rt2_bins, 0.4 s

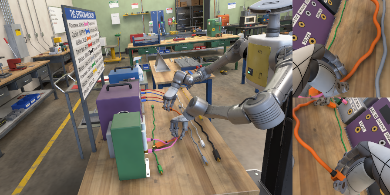R 605 -192 52, 15 -15 -98, 71 71 0, 20, tips 16 32 133, 26 68 135, 7 69 135, -11 47 60. L 604 126 21, 15 14 -98, -66 75 1, 16, tips 16 -35 134, 26 -67 136, 7 -67 135, -11 -43 71. Base. Camera 775 1116 650, -1 -93 -36, -99 5 -9

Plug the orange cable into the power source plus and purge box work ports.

0 128 128 128 128 128 128 243 128 128 128 128 128 128 128 128 128 128 128 128 128 128 127 128 128 128 255 129 124 128 128 135 128 128 134 128 128 128 128 128 128 128
